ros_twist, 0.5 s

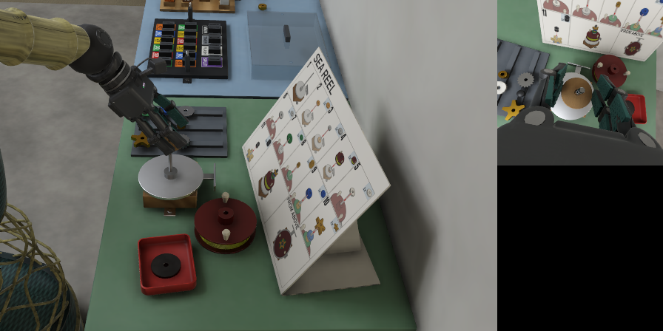R 600 82 159, 59 17 -79, 28 -96 1, 55. Camera 926 -758 881, -15 73 -67, 97 25 6

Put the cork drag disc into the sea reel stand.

twist: {linear: {x: 0.000, y: 0.000, z: -0.136}, angular: {x: 0.00, y: 0.00, z: 0.00}}
gripper: {position: 0.047}
